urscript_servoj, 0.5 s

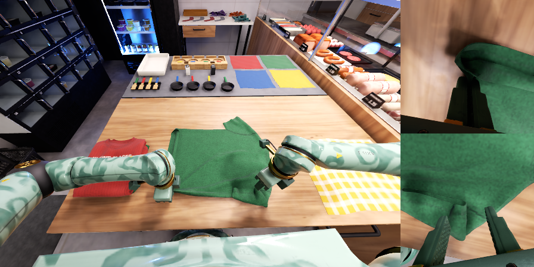R joints 68 66 -90 142 -150 100 21, 289 -243 868, 0 0 -100, 44 -90 0, 46. L joints 59 32 -87 126 93 -116 -143, 297 94 824, -2 0 -100, 100 -6 -2, 3. Torso joints 321. Base. Head -4 52. Camera 148 -6 1350, 62 -4 -78, -7 -100 0
servoj([1.1947, 1.1520, -1.5728, 2.4738, -2.6100, 1.7446, 0.3597]) # right
rq_move(149) # right
servoj([1.0351, 0.5634, -1.5266, 2.2076, 1.6167, -2.0160, -2.4983]) # left
rq_move(247) # left
set_torso([0.321])
set_base([0.000, 0.000, 0.0000])
set_head([-0.0713, 0.9007])

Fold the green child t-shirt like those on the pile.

servoj([1.1524, 1.1508, -1.5755, 2.5100, -2.6636, 1.7565, 0.4874]) # right
rq_move(255) # left
set_base([0.000, 0.000, -0.0002])
